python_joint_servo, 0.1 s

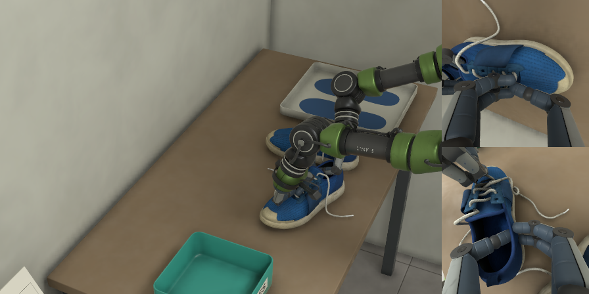R joints -11 9 57 56 -82 11, 484 18 55, 37 56 -74, 84 -55 0, 0, tips 0 -10 128, 12 5 129, -12 10 131. L joints -5 -1 81 -11 -60 -97, 495 132 70, 11 -50 -86, 42 81 -42, 0, tips 0 0 127, 12 -8 130, -12 -7 130. Torso joints 822. Base. Camera 23 1438 1213, 37 -72 -59, -89 -45 -1
right.servo_j([-0.194, 0.149, 0.986, 0.973, -1.423, 0.193])
right.gripper.move(0.000)
right.move_thumb(0.000, -0.010, 0.128)
right.move_index(0.012, 0.005, 0.129)
right.move_middle(-0.012, 0.010, 0.131)
left.servo_j([-0.095, -0.019, 1.412, -0.197, -1.049, -1.699])
left.gripper.move(0.000)
left.move_thumb(0.000, 0.000, 0.127)
left.move_index(0.012, -0.008, 0.130)
left.move_middle(-0.012, -0.007, 0.130)
torso.move(0.822)
base.move(0.000, 0.000, 0.000)

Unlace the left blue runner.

right.servo_j([-0.194, 0.149, 0.968, 0.976, -1.402, 0.184])
right.gripper.move(0.001)
right.move_thumb(0.000, 0.005, 0.118)
right.move_index(0.012, -0.004, 0.123)
right.move_middle(-0.012, -0.005, 0.121)
left.servo_j([-0.091, -0.020, 1.416, -0.196, -1.051, -1.701])
left.move_thumb(0.000, 0.002, 0.124)
left.move_index(0.012, -0.007, 0.127)
left.move_middle(-0.012, -0.007, 0.127)
